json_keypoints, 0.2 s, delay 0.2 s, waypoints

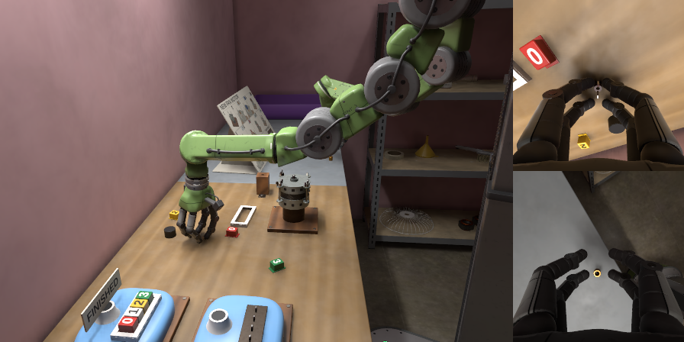R 477 -451 68, -5 -34 -94, -99 13 0, 30, tips 18 -23 146, 18 23 146, -18 23 146, -18 -23 146. L 588 309 18, 10 -2 -99, 21 98 0, 10, tips 18 12 147, 18 -14 147, -18 -13 147, -18 14 147. Base. Camera -29 1008 563, 48 -79 -37, -86 -51 -4
{"right": {"points": [483.0, -410.4, 180.8, 501.9, -454.7, 68.1, 452.2, -447.9, 68.3], "thumb": [18.1, -23.5, 146.4], "index": [18.4, 22.8, 146.2], "middle": [-18.4, 22.6, 146.1], "ring": [-18.4, -23.0, 146.4]}, "left": {"points": [576.4, 311.4, 137.3, 591.5, 323.7, 18.0, 585.3, 294.7, 17.9], "thumb": [18.1, 11.9, 146.8], "index": [18.4, -13.7, 146.6], "middle": [-18.4, -12.8, 147.0], "ring": [-18.4, 13.8, 146.6]}, "base": [0.0, 0.0, 0.000]}

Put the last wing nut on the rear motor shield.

{"right": {"points": [482.4, -411.2, 180.6, 501.8, -454.8, 67.7, 451.9, -448.1, 67.7], "index": [18.4, 22.9, 146.2], "middle": [-18.4, 23.3, 145.9], "ring": [-18.4, -22.7, 146.2]}, "left": {"points": [575.9, 311.5, 137.7, 590.2, 318.3, 18.4, 586.1, 298.7, 18.4], "thumb": [18.1, 4.3, 146.9], "index": [18.4, -6.0, 146.7], "middle": [-18.4, -3.6, 147.1], "ring": [-18.4, 6.1, 146.7]}, "base": [0.2, 0.3, -0.001]}
